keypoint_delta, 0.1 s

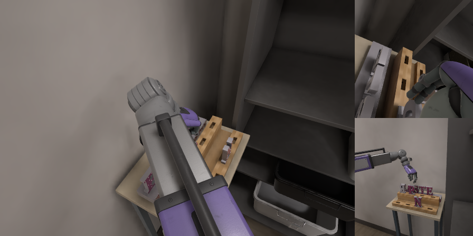R -24 494 410, -9 99 -7, 78 12 61, 31, tips 14 25 122, 23 70 123, 6 71 123, -9 31 79, -18 32 70. Base. Camera 673, -5 71 70, 100 7 0

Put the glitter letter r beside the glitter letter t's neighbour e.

R501497472479497517503501490t500500500i500501500m500500500r500500500l500500501 B500500500
